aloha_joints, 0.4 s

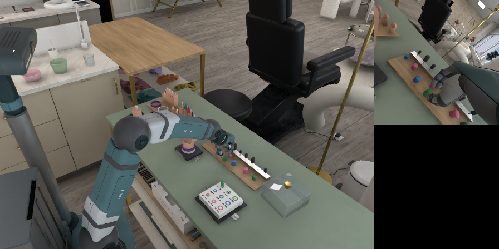R joints -25 22 99 19 0, 605 268 51, 4 2 -100, 91 42 4, 23, tips 15 28 124, 24 66 126, 6 66 125. Torso joints 476. Camera 160 -538 870, 26 76 -59, 94 -33 -1
[-0.431, 0.392, 1.734, 0.329, 0.000, 0.24, 0.015, 0.028, 0.124, 0.024, 0.066, 0.126, 0.006, 0.066, 0.125, 0.476]

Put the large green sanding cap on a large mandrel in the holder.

[-0.432, 0.410, 1.751, 0.295, 0.001, 0.24, 0.015, 0.028, 0.124, 0.024, 0.066, 0.126, 0.006, 0.066, 0.125, 0.476]
